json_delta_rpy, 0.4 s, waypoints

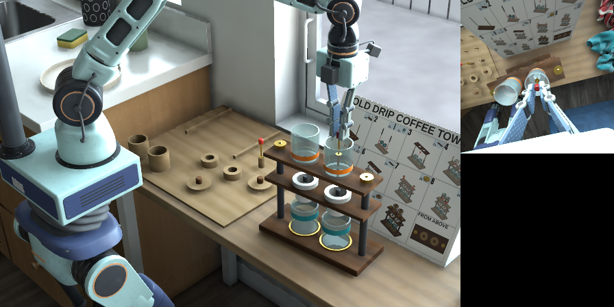R 413 -424 1076, 0 0 -100, 1 -100 0, 12. Base. Camera -690 -1292 1881, 57 63 -53, 73 -69 -4

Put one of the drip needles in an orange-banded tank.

{"arm": {"position": {"x": -0.8, "y": 0.1, "z": -9.5}, "rotation": {"roll": -0.3, "pitch": -0.1, "yaw": -0.6}, "grip": 0.00}, "base": {"forward": -0.3, "left": -0.2, "turn_left": 0.0}}
